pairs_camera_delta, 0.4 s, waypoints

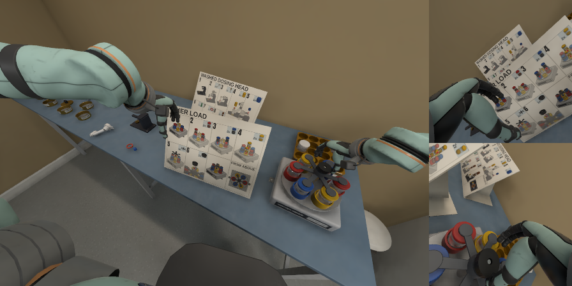R 364 63 478, 2 69 73, -2 -73 69, 56, tips 2 2 103, 18 71 105, 3 72 106. L -125 -48 410, 2 68 73, -23 71 -66, 58, tips 12 -4 105, 18 -74 106, 3 -74 105. Base. Head 13 42. Camera 586, -2 -68 -73

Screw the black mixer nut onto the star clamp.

R: position x=-27 y=+7 z=-6 rotation rx=-0.3 ry=-8.3 rz=-8.9 grip=+2 thumb thumb_x=+14 thumb_y=-1 thumb_z=+1 index index_x=+0 index_y=+0 index_z=+0 middle middle_x=+0 middle_y=+1 middle_z=+0 | L: position x=-2 y=-1 z=+2 rotation rx=-0.1 ry=+0.1 rz=-0.1 grip=+1 thumb thumb_x=+0 thumb_y=+1 thumb_z=+0 index index_x=+0 index_y=+0 index_z=+0 middle middle_x=+0 middle_y=+0 middle_z=+0 | base forward=+0 left=+0 turn_left=+0.0
